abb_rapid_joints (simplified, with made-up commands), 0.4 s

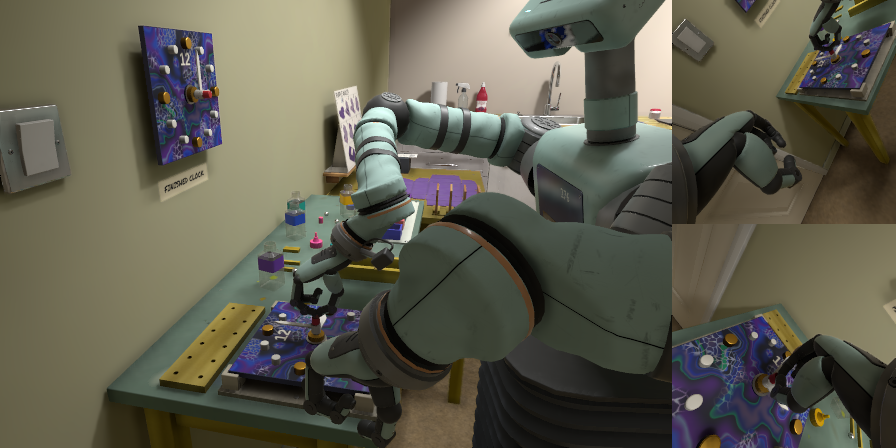R joints 114 23 -91 97 -144 92 -103, 490 97 67, 0 0 -100, 100 3 0, 0, tips 14 33 91, 16 43 92, 5 36 62. L joints 133 124 -120 121 123 -62 4, 421 400 143, 0 0 -100, -87 50 0, 8, tips 15 -25 90, 15 -54 91, 6 -37 62. Torso joints 186. Base. Camera 400 694 430, 9 -94 -34, -100 -9 -1
T_ROB_R: MoveAbsJ [114.2,22.6,-91.3,97.1,-144.0,92.1,-103.4], v10, fine, tool0;
T_ROB_R: g_MoveTo 0.0;
T_ROB_R: Set_thumb [14.4,32.8,91.0];
T_ROB_R: Set_index [16.2,43.2,91.6];
T_ROB_R: Set_middle [5.5,36.4,62.1];
T_ROB_L: MoveAbsJ [133.1,124.0,-119.9,120.7,123.2,-62.3,4.2], v10, fine, tool0;
T_ROB_L: g_MoveTo 7.6;
T_ROB_L: Set_thumb [15.0,-25.0,89.9];
T_ROB_L: Set_index [14.6,-53.8,91.4];
T_ROB_L: Set_middle [5.6,-36.6,62.5];
Set_torso [185.7];
Set_base [0.0,0.0,0.0];

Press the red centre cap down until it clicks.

T_ROB_R: MoveAbsJ [113.9,22.3,-91.6,96.9,-144.3,91.9,-103.1], v10, fine, tool0;
T_ROB_R: Set_thumb [14.8,35.6,89.2];
T_ROB_R: Set_index [16.2,40.2,89.7];
T_ROB_R: Set_middle [5.5,36.4,59.6];
T_ROB_L: g_MoveTo 7.8;
T_ROB_L: Set_thumb [15.0,-24.8,89.9];
T_ROB_L: Set_index [14.4,-53.8,91.3];
T_ROB_L: Set_middle [5.6,-36.7,61.9];
